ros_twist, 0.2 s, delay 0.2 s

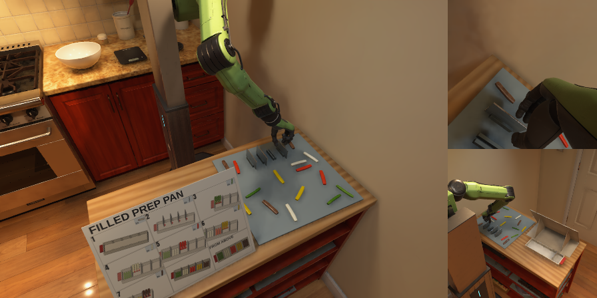R 222 -484 85, -5 -13 -99, 100 -4 -5, 23, tips 15 28 124, 23 66 125, 7 66 125, -10 40 66. Base. Camera -321 -1124 830, 29 66 -69, 91 -42 -1

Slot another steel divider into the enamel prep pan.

twist: {linear: {x: 0.033, y: 0.016, z: -0.068}, angular: {x: -0.19, y: -0.06, z: 0.04}}
gripper: {position: 0.023}
thumb: {thumb_x: 0.000, thumb_y: 0.000, thumb_z: 0.000}
index: {index_x: 0.000, index_y: 0.000, index_z: 0.000}
middle: {middle_x: 0.000, middle_y: 0.000, middle_z: 0.000}
ring: {ring_x: 0.000, ring_y: 0.000, ring_z: 0.000}
cmd_vel: {linear: {x: 0.000, y: 0.000}, angular: {z: 0.00}}
